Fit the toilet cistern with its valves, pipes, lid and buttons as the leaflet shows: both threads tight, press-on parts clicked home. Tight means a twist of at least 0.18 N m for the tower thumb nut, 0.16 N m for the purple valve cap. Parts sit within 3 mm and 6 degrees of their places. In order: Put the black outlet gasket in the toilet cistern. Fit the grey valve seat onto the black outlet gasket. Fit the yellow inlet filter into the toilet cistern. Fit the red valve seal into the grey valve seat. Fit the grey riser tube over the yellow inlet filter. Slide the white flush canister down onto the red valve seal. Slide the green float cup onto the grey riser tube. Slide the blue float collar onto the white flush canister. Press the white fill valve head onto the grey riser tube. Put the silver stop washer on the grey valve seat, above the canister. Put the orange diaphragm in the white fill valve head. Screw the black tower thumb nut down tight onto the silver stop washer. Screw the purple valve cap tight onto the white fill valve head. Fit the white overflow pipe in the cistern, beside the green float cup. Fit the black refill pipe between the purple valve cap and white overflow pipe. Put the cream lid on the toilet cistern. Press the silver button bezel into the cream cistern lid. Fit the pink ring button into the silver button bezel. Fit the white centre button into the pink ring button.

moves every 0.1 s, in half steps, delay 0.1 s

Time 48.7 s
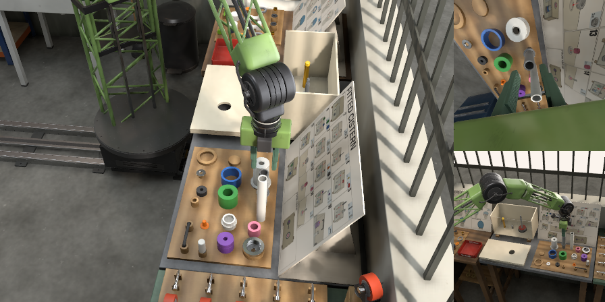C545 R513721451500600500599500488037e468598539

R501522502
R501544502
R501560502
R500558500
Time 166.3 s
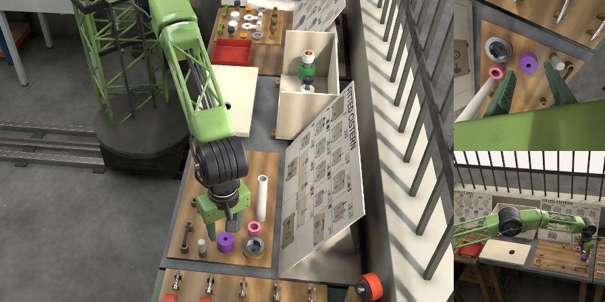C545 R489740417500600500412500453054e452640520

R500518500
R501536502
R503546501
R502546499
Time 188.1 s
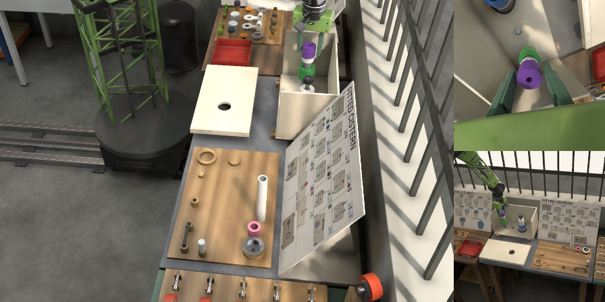C545 R552717568500600500403500525049e504555603

R500500500500418500500
R500500500500420500500
R500500500500420500500
R500500500500418500500
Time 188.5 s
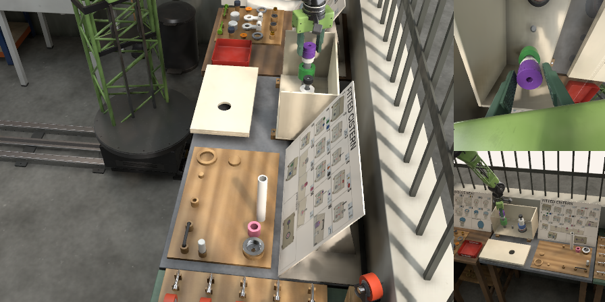C545 R552717568500600500406500465049e504555603

R500500500500418500500
R500500500500418500500
R500500500500418500500
R500500500500418500500
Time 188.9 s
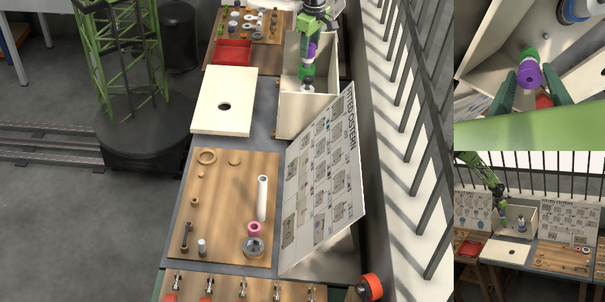C545 R552717568500600500444500417049e504555603

R500500500500418500500
R500500500500418500500
R500500500499418498500
R500500500499418498500
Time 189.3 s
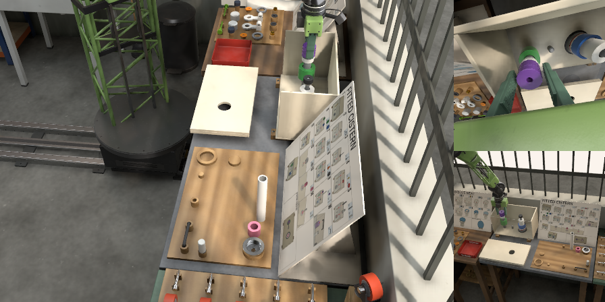C545 R552717568500600500503500400049e504555603

R499500498500418500500
R500500500498418501500
R500500500498418501500
R500498500500418500500
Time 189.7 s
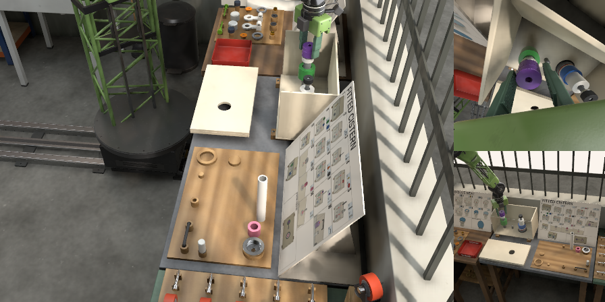C545 R552718568501600500561500420049e504555603

R500500500500418500500
R500500500500418500500
R501500502500418500500
R499500498500420500500
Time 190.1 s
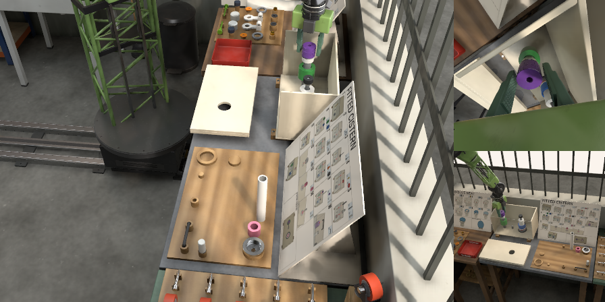C545 R552717568500600500596500471049e504555603

R500500500500440500500
R500500500500472500500
hold
hold
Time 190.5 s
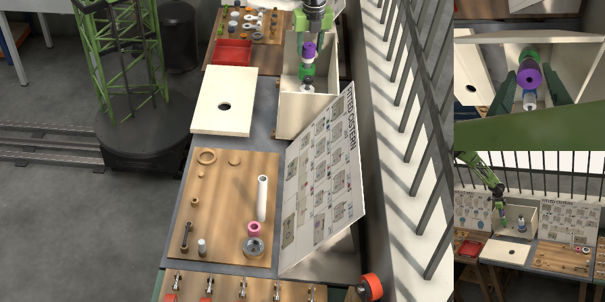C545 R552717568500600500599500513049e504555603

hold
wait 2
R500502500
hold
hold
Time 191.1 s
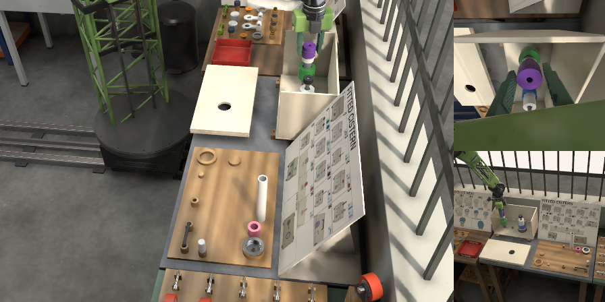C545 R552718568500600500599500513049e504555603

hold
R500500500500500500485
hold
hold
hold
